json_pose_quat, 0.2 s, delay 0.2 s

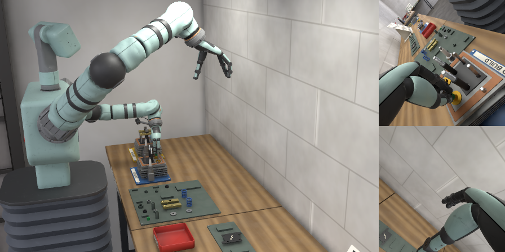R 484 -282 1465, 0 0 -100, 100 0 0, 81, tips 13 -10 103, 18 89 104, 3 90 105. L 409 391 983, 0 0 -100, -2 100 0, 0, tips 13 -32 105, 20 -43 106, 5 -44 105. Base. Camera 85 -1640 1756, 22 93 -30, 97 -24 -3
{"right": {"position": [0.484, -0.282, 1.465], "rotation": [0.000, 0.707, 0.707, 0.000], "gripper": 0.081, "thumb": [0.013, -0.010, 0.103], "index": [0.018, 0.089, 0.104], "middle": [0.003, 0.090, 0.105]}, "left": {"position": [0.409, 0.391, 0.983], "rotation": [0.001, 0.011, -1.000, 0.001], "gripper": 0.000, "thumb": [0.013, -0.032, 0.105], "index": [0.020, -0.043, 0.106], "middle": [0.005, -0.044, 0.105]}, "base": [0.000, 0.000, 0.000]}

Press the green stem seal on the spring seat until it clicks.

{"right": {"position": [0.483, -0.284, 1.464]}, "left": {"position": [0.408, 0.394, 0.968], "thumb": [0.013, -0.041, 0.102], "index": [0.019, -0.038, 0.105], "middle": [0.005, -0.042, 0.104]}}
